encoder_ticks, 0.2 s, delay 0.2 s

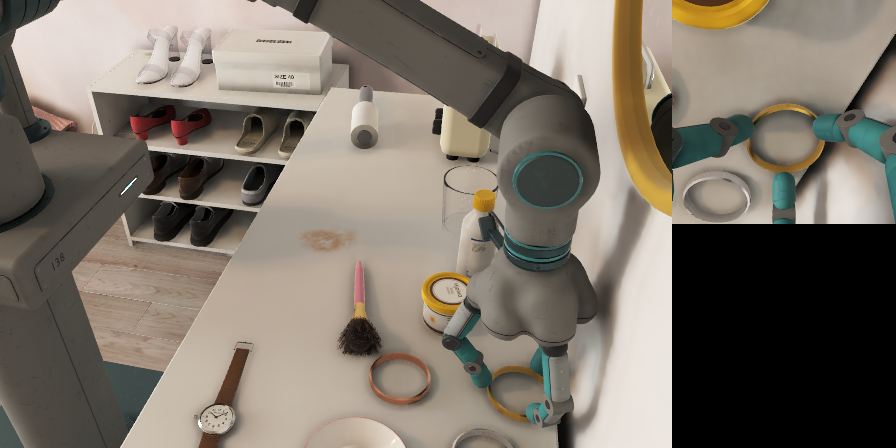R joints 2 47 13 58 0 58 3, 739 -87 24, 8 0 -100, 99 -8 8, 58, tips 0 -40 178, 34 19 178, -33 19 178. Camera 652 -564 568, -20 78 -59, 97 23 -2
2066,2580,2191,2711,2050,2707,2083,58,0,-40,178,34,19,178,-33,19,178

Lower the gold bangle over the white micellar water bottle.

2066,2581,2191,2710,2051,2707,2083,38,0,-30,176,22,13,175,-22,13,174
